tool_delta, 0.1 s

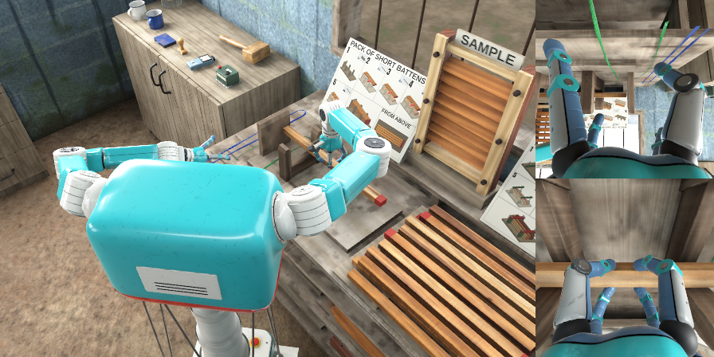R 150 1181 1243, -1 100 0, 12 0 99, 41, tips 0 -25 122, 25 0 121, 0 29 122, -29 0 122. L -251 1162 1240, 61 64 47, -79 54 29, 100, tips 0 57 123, 90 0 114, 0 -57 123, -90 0 114. Base. Camera 2093, -4 71 70, 100 6 0

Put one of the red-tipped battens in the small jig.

R502508511500500500485t500508496i486496494m504487495r513496495 L500500500500500500499t500500500i504500496m500500500r496500497 B500500500
